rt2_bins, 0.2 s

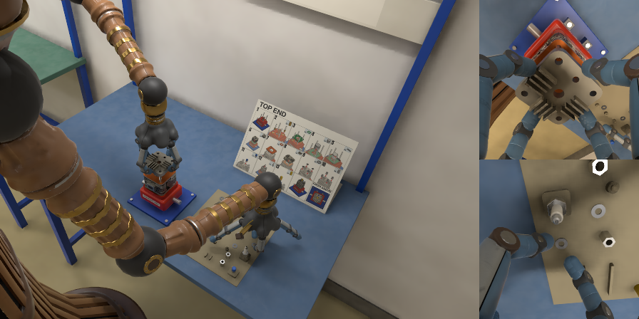R 636 -275 32, 0 0 -100, 54 84 0, 26, tips 0 -23 179, 146 0 157, 0 23 178, -146 0 157. L 479 81 204, 0 0 -100, 94 34 0, 80, tips 0 50 178, 51 0 178, 0 -49 178, -49 0 178. Base. Camera 73 -745 1108, 49 52 -69, 78 -62 9

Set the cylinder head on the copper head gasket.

0 128 128 128 128 128 128 221 128 128 128 128 128 128 128 128 128 128 128 128 128 128 125 128 128 128 170 128 128 128 128 128 128 128 128 128 128 128 128 128 128 128
